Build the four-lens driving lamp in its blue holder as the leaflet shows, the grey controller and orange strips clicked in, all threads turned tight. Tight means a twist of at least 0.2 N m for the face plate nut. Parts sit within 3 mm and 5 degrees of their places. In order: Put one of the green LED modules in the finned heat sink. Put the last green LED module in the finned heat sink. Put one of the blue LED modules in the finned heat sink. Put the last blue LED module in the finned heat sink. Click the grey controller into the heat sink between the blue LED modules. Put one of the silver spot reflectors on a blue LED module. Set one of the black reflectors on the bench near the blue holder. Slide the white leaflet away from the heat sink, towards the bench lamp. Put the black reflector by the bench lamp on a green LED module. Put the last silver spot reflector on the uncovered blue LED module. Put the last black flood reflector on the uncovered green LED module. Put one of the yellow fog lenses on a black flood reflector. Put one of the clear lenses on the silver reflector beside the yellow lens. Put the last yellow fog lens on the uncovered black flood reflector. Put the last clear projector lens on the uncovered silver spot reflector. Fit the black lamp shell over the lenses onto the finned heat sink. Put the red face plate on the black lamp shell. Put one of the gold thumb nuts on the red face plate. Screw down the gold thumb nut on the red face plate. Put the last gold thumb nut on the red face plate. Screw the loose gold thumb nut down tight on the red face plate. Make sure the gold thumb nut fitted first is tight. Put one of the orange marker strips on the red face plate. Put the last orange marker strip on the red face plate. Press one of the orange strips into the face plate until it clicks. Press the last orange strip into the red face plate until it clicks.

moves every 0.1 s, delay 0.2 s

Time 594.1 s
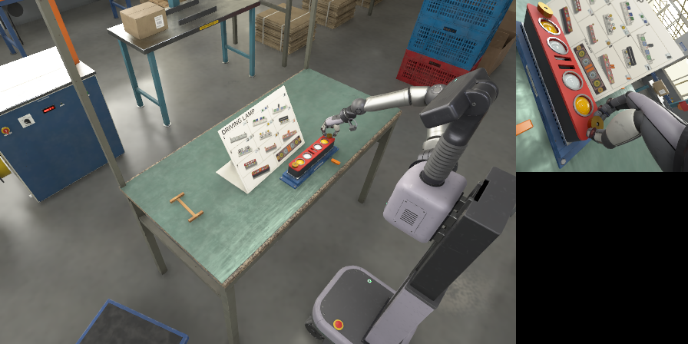C548 R585760543500600499406501535019t512522604i519553605m507555605r491534550e668683509

R500499500t503526490r500501498
R500499500501502500500r500501498
R500499500501510500500t503527490
R500499500501518500500t503528489i498486495m500487495r500501499e485476495
R500499500500516500500t503530487i498485494m500486494
Rt505532486i498484494m499485493
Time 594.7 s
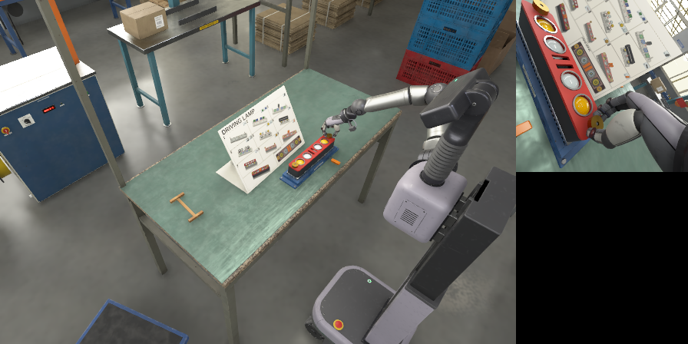C548 R585760543500600500409500540019t512522604i520553605m505554605r491535547e668682509

Rt507535483i497483493m498483491
R500499500500501500500
Rm500484492
hold
hold
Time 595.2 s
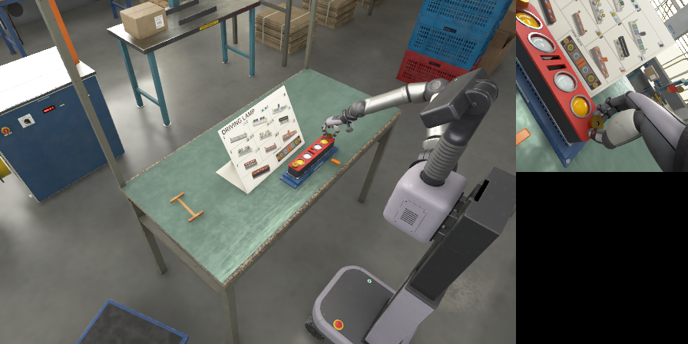C548 R585760543500600500414500550017t511523604i521552605m503554604r491536547e664677508

R500499500500508500500
R500499500500514500500
R500499500501514500500e486485495
Rt509534484i496483493
hold
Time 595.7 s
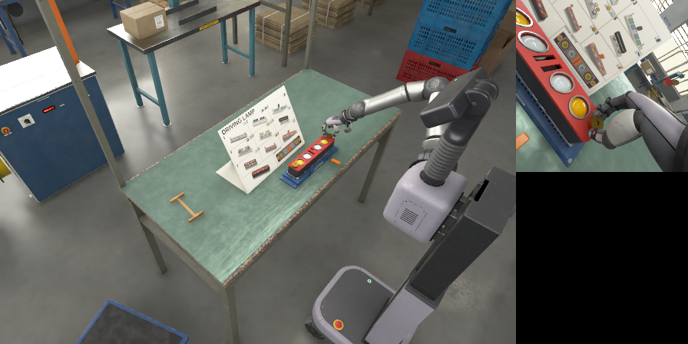C548 R585760543500600499419500559018t510523604i521552605m506555605r491536547e662674507

Rt512534483m498483492
hold
hold
R500499500500506499500
R500499500500511499500
R500499501500511500500t512535483i495482492
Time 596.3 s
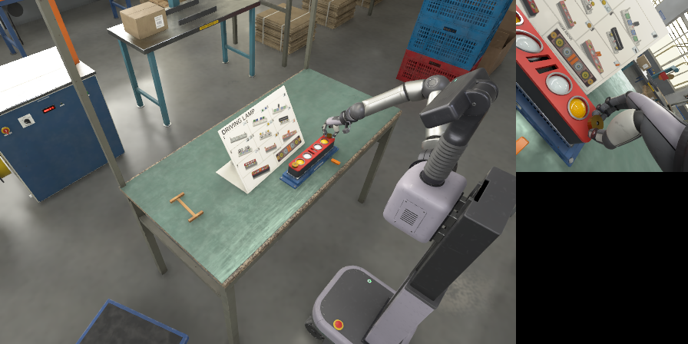C548 R585760543500600500421500562017t510523604i522552605m506555605r491536547e660672506

hold
hold
hold
R500499500t513535482
hold
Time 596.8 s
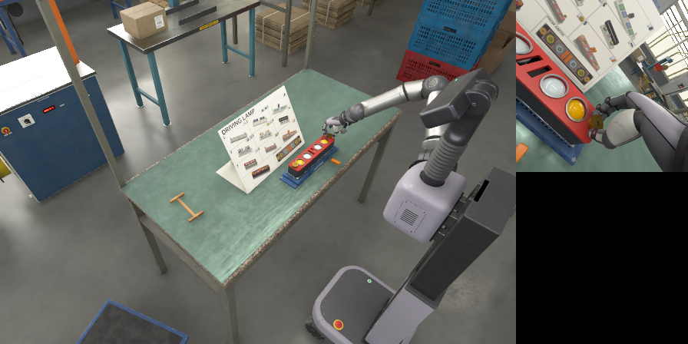C548 R585760543500600500428500570017t510523604i523551605m506555605r491536547e660673507

hold
R500499500500506500500
R500499500500510500500t513535482i494481491
hold
R500499500500506500500
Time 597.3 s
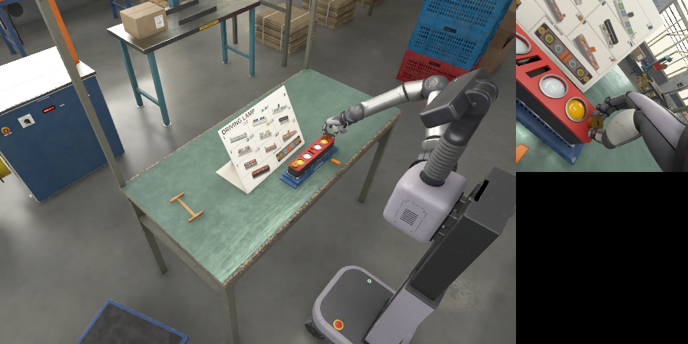C548 R586760543500600500430500572017t511523604i523552605m506555605r491536547e660673507

hold
Rt514536481
hold
hold
R501499501500505499500t506533483m498482492
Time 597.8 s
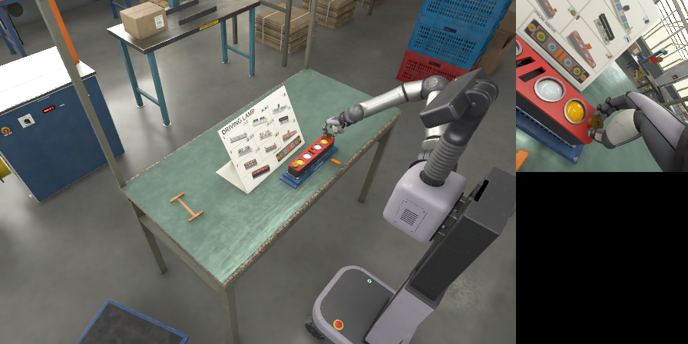C548 R585760543500600500435500576018t512523604i521552605m506555605r491536547e660673507

R504499499500509499500t492512494i498489495m499488495
R504499498500509499500t491507498i499491497
Ri499490497
Rt492509496i498488496m498490496
Rt492511495m498489495
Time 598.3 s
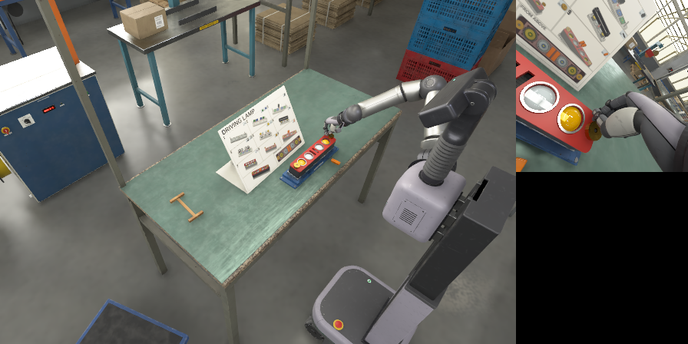C548 R585760544500600500441500581000t526548595i518543602m506544602r491536547e659673507

Rt491512494i497488495
Rt490513492i495489495m502490495
R501498498500500500500t489507496i496492497m500493497r500501498
Rt489499500i497495500m501496499
Rt487493503i497500502m502501501
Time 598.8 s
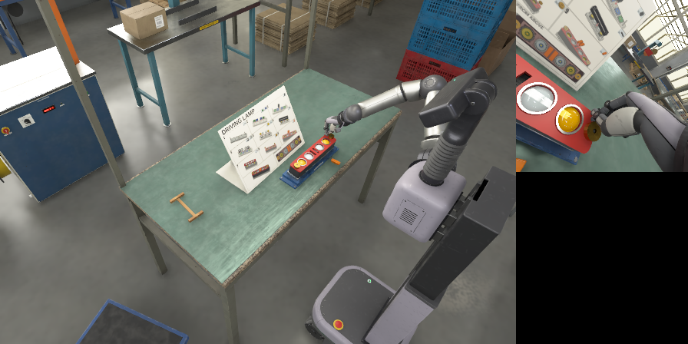C548 R585759544500600500442500582000t528547597i521541603m503542602r491536547e659673507

Rt490487504i501502501m501504501
Rt491489503i501502500m500502501r500499502
Rt491493503i501500500r500499503
R500502498t492504500i500494498m500495498r500499504
R500503499t490487505i502502501m500501501r500499504
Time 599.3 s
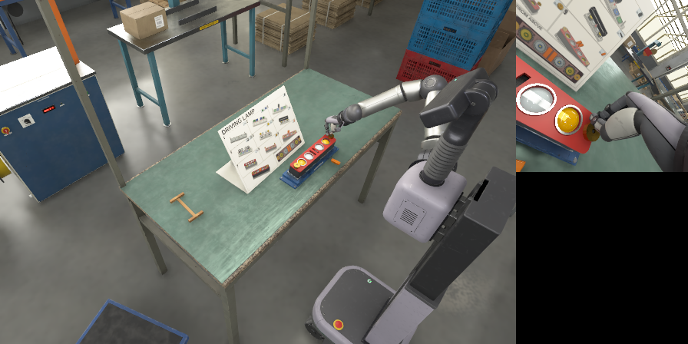C548 R585759545499600500442500582000t524540598i517543606m505545604r491536546e658673507

R498503500t489491505i502499500m500500501r500498507
R498504500m500502501
R498505500r500499504
R499505500500500499500t489493504
Ri501496499
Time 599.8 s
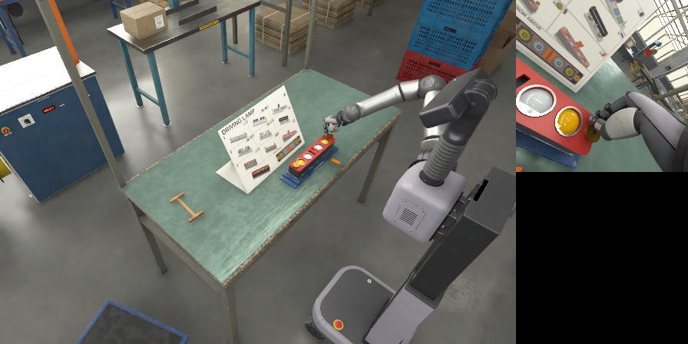C548 R583759545499600500442500582000t524539600i519544606m505545605r491534555e657673507

Rt489493504
R502504498t489491504i500496499
Rt490498501i498493497m500496498r500500499
R502504498t490495501i498495498m500497499r500500497
Rt490494502i498496499m500499500
Rt490496502i498493498m500499500
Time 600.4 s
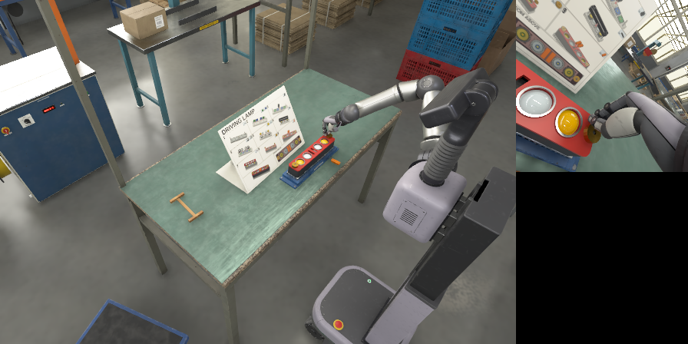C548 R583760546499600500443499582000t524539601i521545606m505544605r491534555e656673507

Rt491500501i498491497m500497499r500500498
Rt491500501i499492497r500500498
Ri499491497m500498499r500500498
Rr500500498
Rr500501498
Rr500501498
